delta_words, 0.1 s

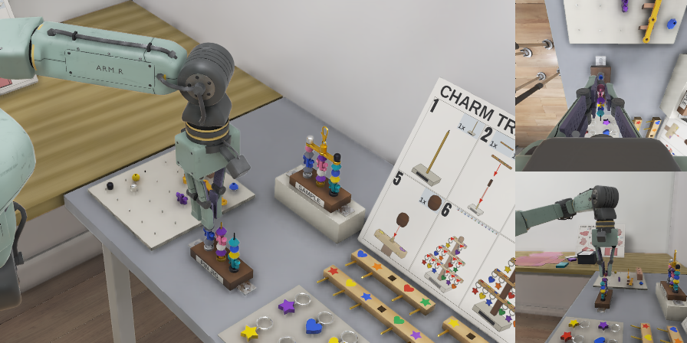R -55 836 994, 0 100 0, 76 0 65, 12. Base. Camera 935, 2 61 79, 100 -2 0

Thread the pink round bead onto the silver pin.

R down 6 tipaway 0 open 15 B500500500
